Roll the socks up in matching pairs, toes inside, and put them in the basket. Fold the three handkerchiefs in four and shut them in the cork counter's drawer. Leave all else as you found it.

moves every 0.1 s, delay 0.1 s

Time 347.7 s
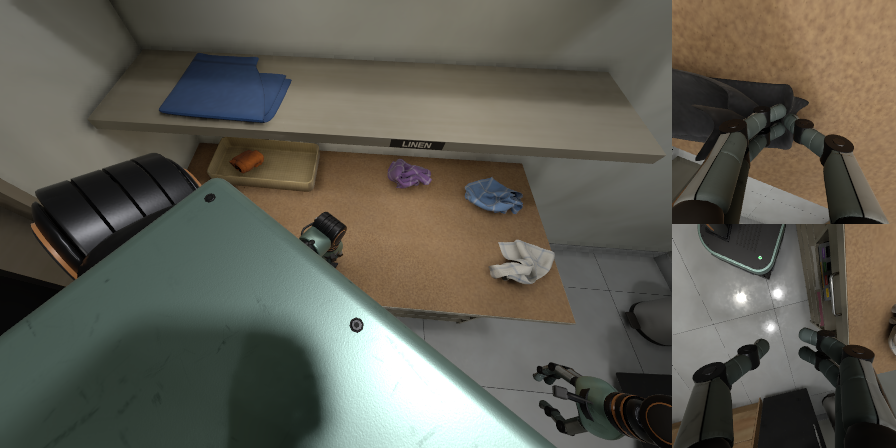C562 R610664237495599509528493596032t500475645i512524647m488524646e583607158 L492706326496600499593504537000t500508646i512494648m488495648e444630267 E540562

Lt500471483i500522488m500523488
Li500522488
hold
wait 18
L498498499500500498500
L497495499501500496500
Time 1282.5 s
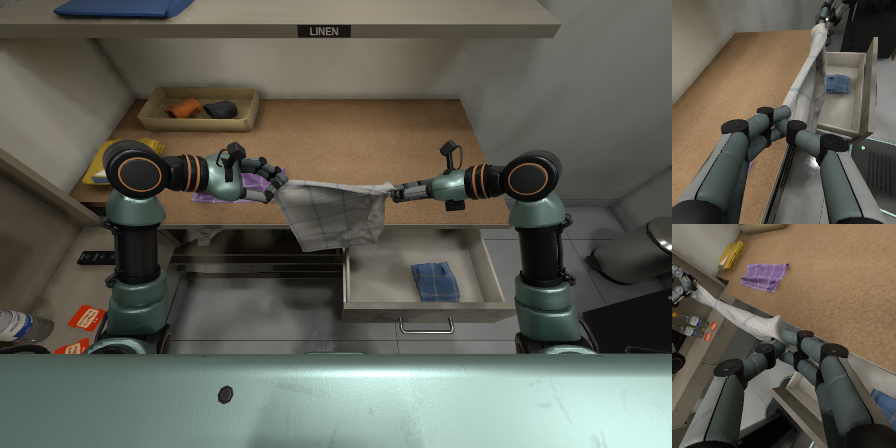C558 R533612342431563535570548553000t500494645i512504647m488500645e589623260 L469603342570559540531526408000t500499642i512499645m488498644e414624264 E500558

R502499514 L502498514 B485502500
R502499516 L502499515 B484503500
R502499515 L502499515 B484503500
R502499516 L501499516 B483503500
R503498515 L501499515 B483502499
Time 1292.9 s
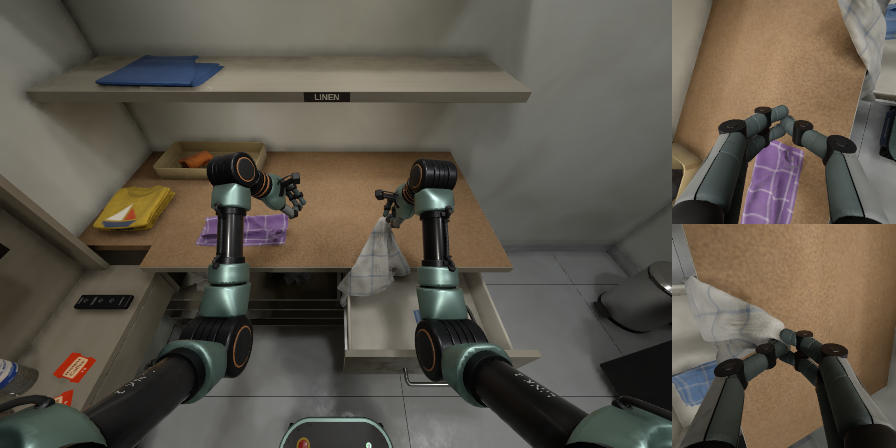C548 R538633380484590541507460591000t500494644i512503647m488500645e548618287 L473623382543579544520539410000t500503641i512497645m488496645e448617288 E500548

Lt500494497i500507497m500505498
Lt500501500i500502500m500501500
Lt500505502i500498501m500496501
Li500498501m500497501
R500499499
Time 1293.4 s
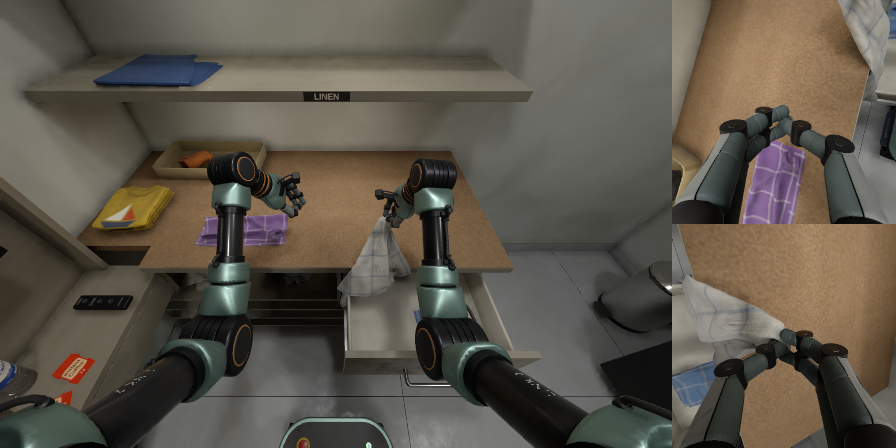C548 R538634380484590540507460591000t500494644i512503647m488500645e548618286 L473624382543579544520539410000t500504642i512497646m488495645e448617287 E500548

hold
R500502500 L500502502
R499504501499500500500 L499506504501499500500
R499507501 L498508506502499501500m500501500
R498507501499500500500 L498510506502499501500t500495498i500505498m500505498
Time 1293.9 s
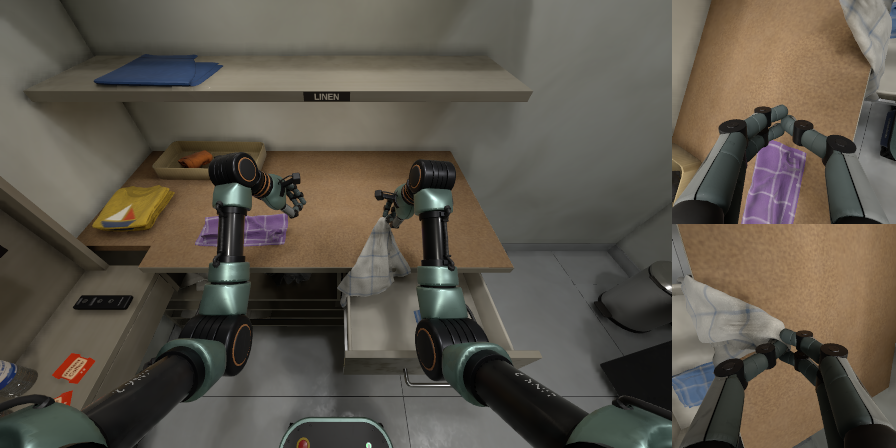C548 R538635380484590540507461592000t500494644i512503647m488500645e548618286 L473625383542579544521539410000t500505643i512496647m488494646e447617287 E500548

R498508501 L499510507502500501500t500486493i500512494m500512495
R498507502499500500500 L499509506502500501500t500481489i500516491m500516492
R499507501 L499508506502499500500t500488493i500511494m500510495
R499507501499499500500 L499509506502499500500t500496498i500505498m500504498
R499508501 L499509507502499501500t500503501i500499500m500499500
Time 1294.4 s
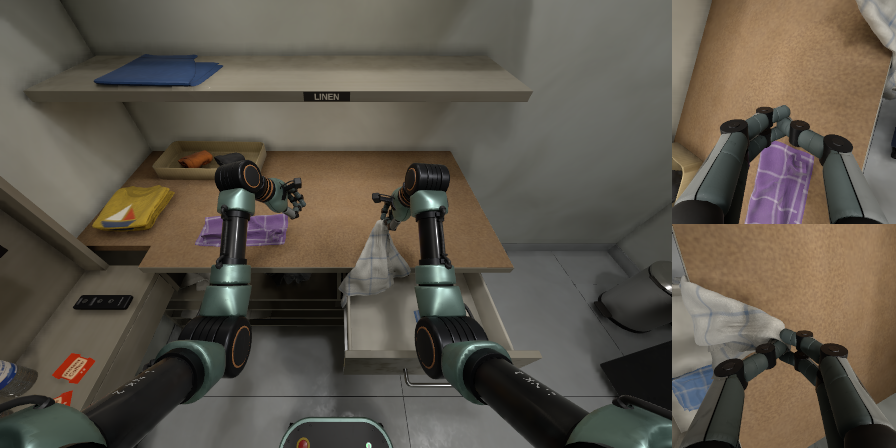C548 R537639382484591538507462592000t500494644i512503647m488500645e548618286 L472631387541578547521542412000t500501641i512498645m488497645e447618287 E500548

R499507502499500500500 L499509507t500505502i500497501m500497501
R498507501 L500509507502499500500
R498507501499500500500 L499509506502499500500
R498508501 L499509506502499501500
R499507502499500500500 L498509506t500499500i500501500m500501500
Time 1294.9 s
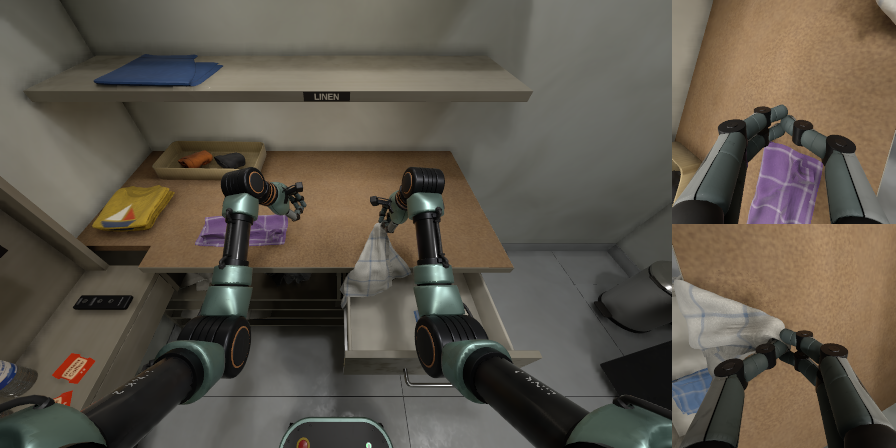C548 R536644383484592536507465593000t500494644i512503647m488500645e547617286 L472636391539577550522545413000t500505643i512496646m488494646e447618287 E500548

R499507501 L499509506502499501500t500490495i500508496m500508496
R499507501499500500500 L499509507t500482489i500515492m500515492
R499507501499499500500 L500510506t500484490m500513493
R499506502499499500500 L500509505501499501500t500492496i500508497m500507497
R500505503498500500500 L500509504502499501500t500499500i500502500m500502500
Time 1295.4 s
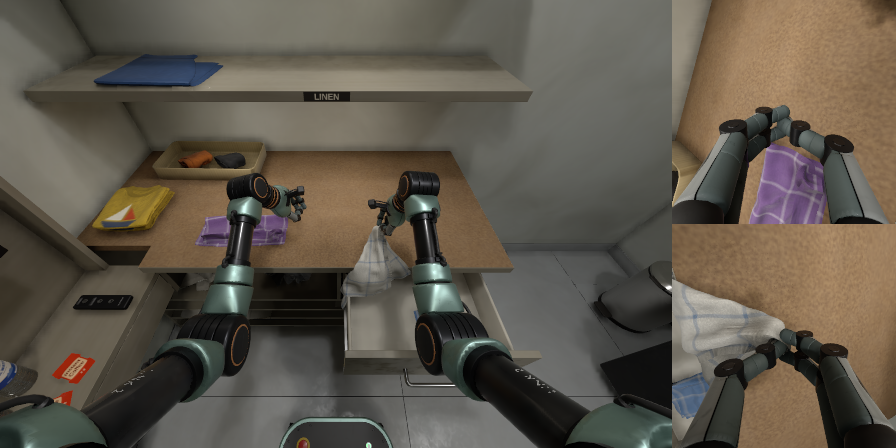C548 R536649384484593534506467594000t500494644i512504647m488500645e548616288 L471642396538576552523547415000t500501641i512498645m488497644e447617287 E500548

R500505503 L501509504t500505502i500498501m500497501
R500505502499500500500 L500510504501500501500i500498501m500497501
R500506502499499500500 L500509504501500501500m500498501
R500506502498499500500 L500509504502499501500
R500506502 L501509504t500500501i500501500m500501500
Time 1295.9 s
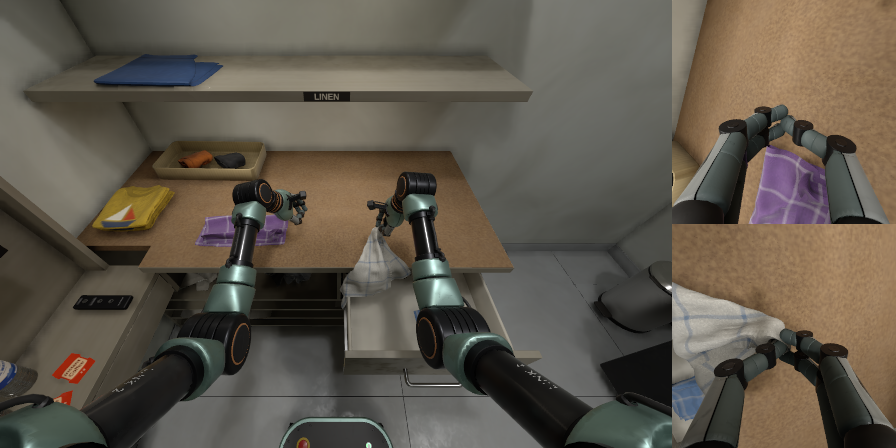C548 R535652386483593532506469595000t500494644i512504647m488500645e548615289 L471647398536576554522549416000t500505642i512496647m488494646e447617288 E500548

R500505502499500500500 L501509504t500491495i500508496m500509496
R500506502499500500500 L500509504501500501500t500482489i500515491m500515492
R500505503498500500500 L500509504502499501500t500484490i500513492
R500505502 L500509504t500492496i500507497m500507497
R500504502 L500508503501499501500t500499500i500501500m500501500
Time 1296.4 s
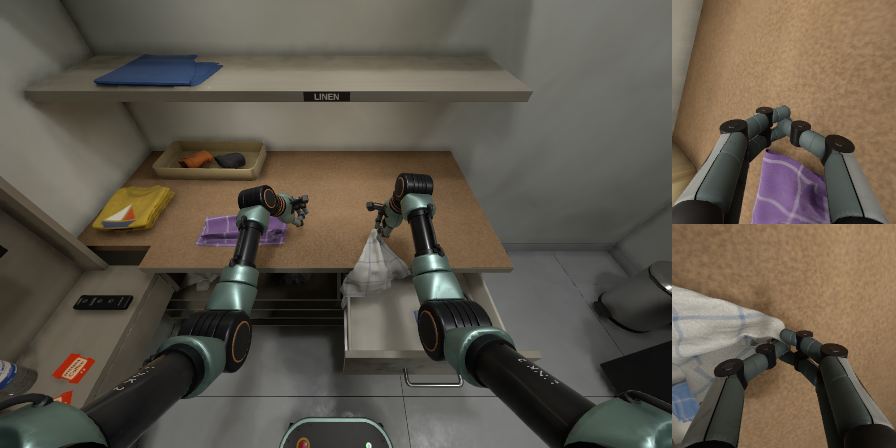C548 R535656387483594528506472596000t500494644i512504647m488500645e549613292 L471653401534575556523552417000t500501640i512499645m488498644e447616288 E500548

R500505500499499500500 L500506502t500505503i500497502m500497502
R499503501 L501505501501500501500t500504502m500497501
R499503501 L500506500501500501500i500498501
R500503500 L500506500501500502500m500499500
R500503500 L500505500
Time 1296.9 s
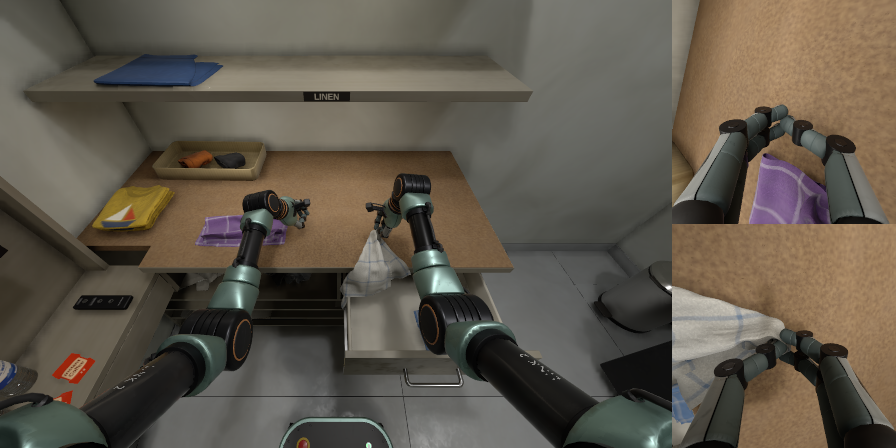C548 R535658389483595527505474596000t500494644i512504647m488500645e549611293 L471657402533575558523553418000t500505642i512496647m488495646e447616289 E500548

R500504500499500500500 L501505500t500501500i500501500m500501500
R500503501 L500505501501499501500t500491495i500508496m500508496
R500502500 L500503501t500482489i500515491m500515492
L500501499500500501500t500481489i500516491m500516492
Lt500490494i500509495m500509496
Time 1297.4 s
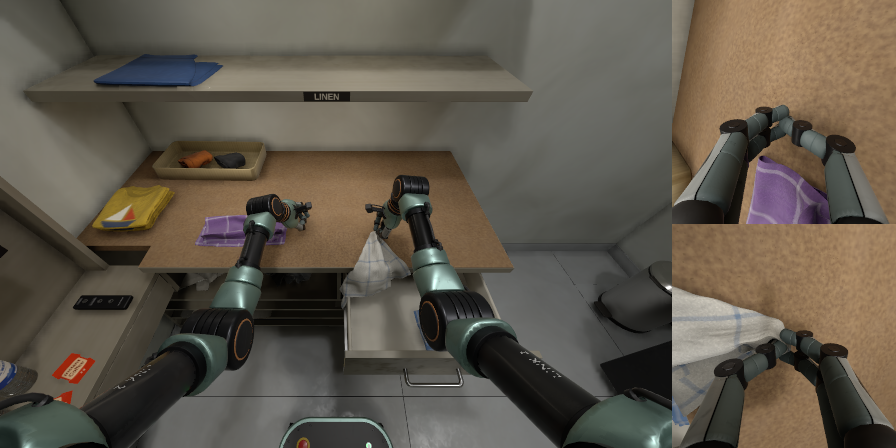C548 R535661389483595526505475597000t500494644i512504647m488500645e550610294 L472660403531575559522554419000t500502641i512498645m488497645e448615289 E500548

Lt500497498i500504498m500504498
Lt500502501i500500501m500499501
R505498500 L500495489502499498500t500508502i500493502m500493501
R511498501 L500489475503498496500t500527505i500475505m500477504
R516498502500500501500 L499485464504498496500t500541504i500464503m500463503
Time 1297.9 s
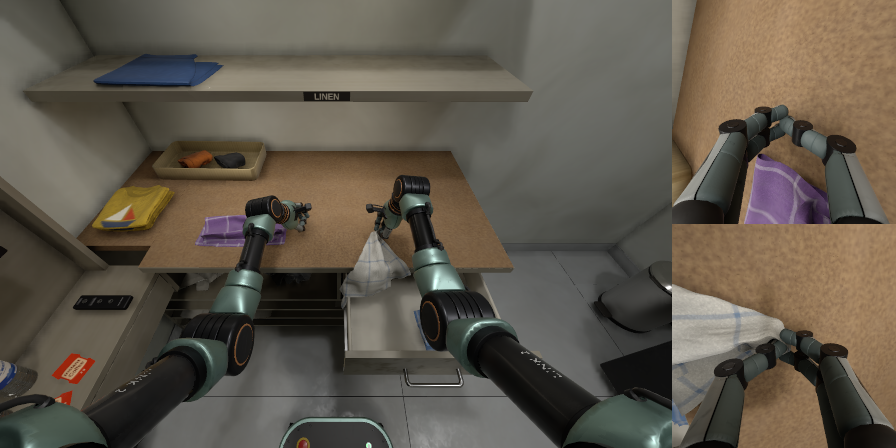C548 R537661389483595526505475597000t500494644i512504647m488500645e550610294 L472659400531574560523555420000t500506642i512494647m488494646e448617287 E500548

R516498502 L499483462505498495500t500539501i500463500m500469501
R517498503500500501500 L499485463505498495500t500524499i500474498m500475499
R516498503500500501500 L499486464505498495500m500487498
R517498503500500501500 L499485465505498495500t500503500
R515498502 L499485465505498495500i500499499
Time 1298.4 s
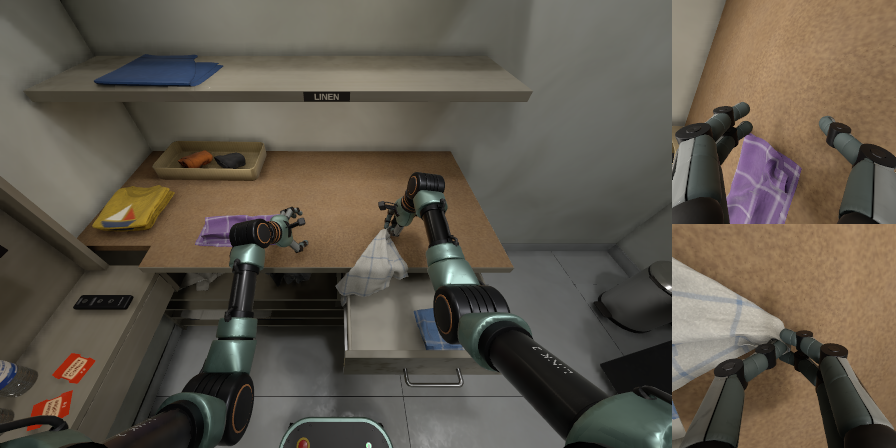C548 R546660392481595525506475597000t500494644i512504647m488500645e557608297 L471650380535565568532560427078t500549645i512453648m488454647e450630262 E500548

R514498502501500501500 L499490469506502499500t500499500
R510498500 L500499476508507504500
R509499500500500501500 L500504480509511507500
R508499500 L499506481509512508500
R508499500500500501500 L499505481509512508500t500499501i500501499m500501500
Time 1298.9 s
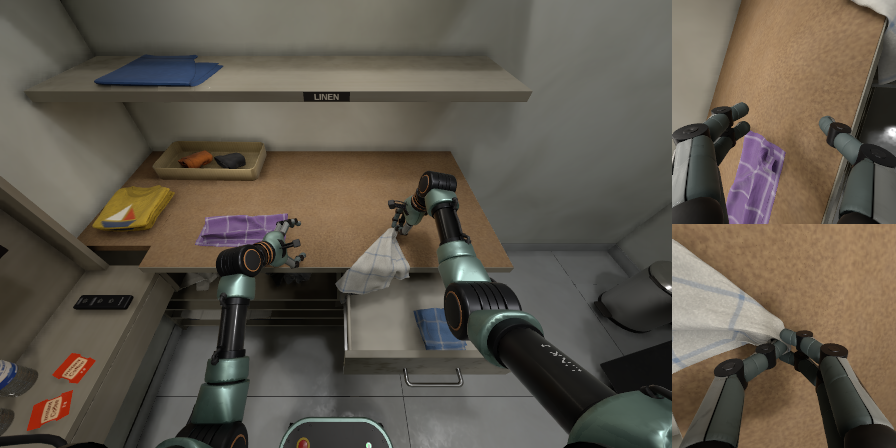C548 R551660393479594526506475597000t500494644i512504647m488500645e560608298 L471649368539558571522570432078t500548645i512453647m488453647e450633250 E500548

R509499499 L499505480509512507500
R509499499 L499505480509512507500
R509499499 L499504481509512508500
R508499500500500501500 L499504481509512508500
R508499500 L499504481509511507500
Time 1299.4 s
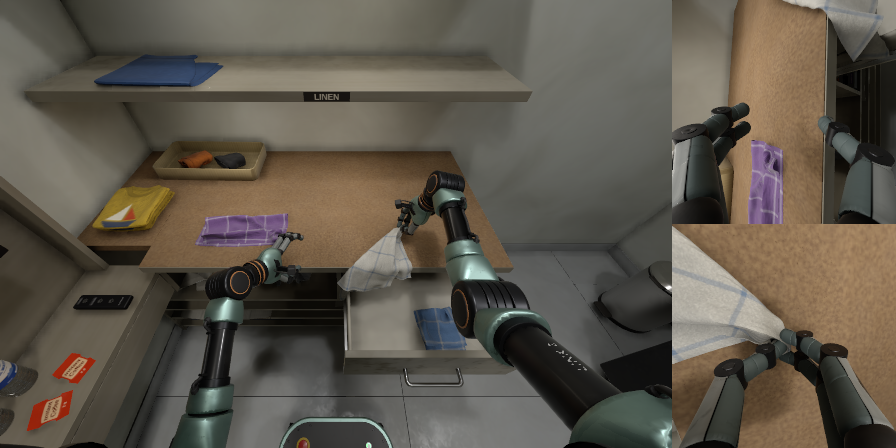C548 R556660393478594526506475597000t500494644i512504647m488500645e564607298 L470652358548552571495582444076t500547646i512454646m488454647e443635238 E500548

R508499500 L500505481509511507500
R509498500 L500505481509512508500
R509498500500500501500 L499505480509512508500
R508498499 L499505481509512507500
R510499498500500501500 L500510483508510504500
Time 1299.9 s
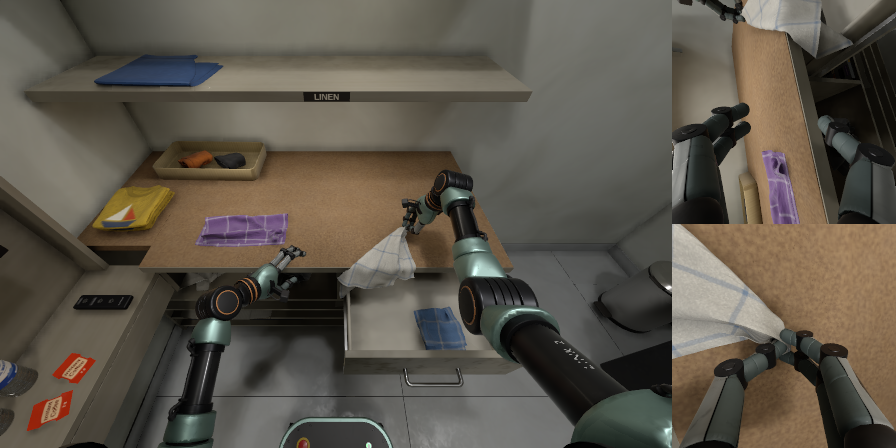C548 R561660393477594526507475597000t500494644i512504647m488500645e567606299 L470655348556547568473588461076t500547646i512454646m488454647e437634229 E500548

R512499497501500501500 L500516486506508499500
R513499497 L501521487505507495500
R513499497500500501500 L501522487505506495500
R513499497 L500523487505506495500
R513499497500500502500 L500523488505506495500
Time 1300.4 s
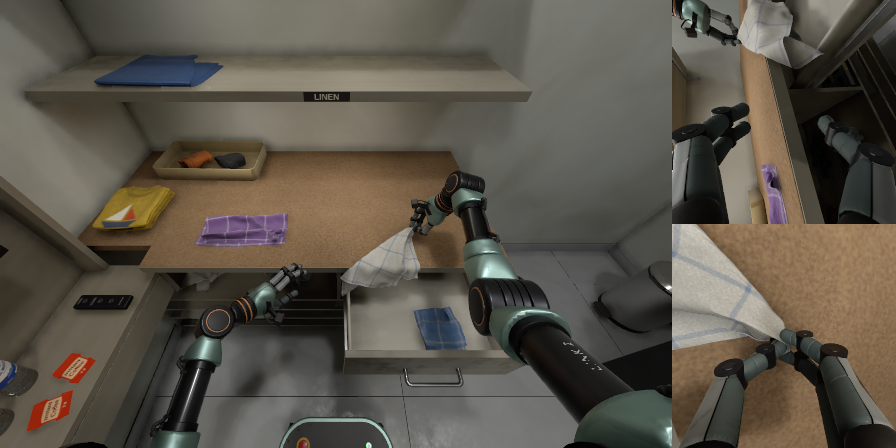C548 R567660392476593526507475597000t500494644i512504647m488500645e572606298 L471665341567537565474593474076t500547646i512454646m488454647e430633224 E500548

R514499497 L500522488505506495500
R514498497500500501500 L500521488505506495500
R509498498 L500515491504504496500
hold
R500499499
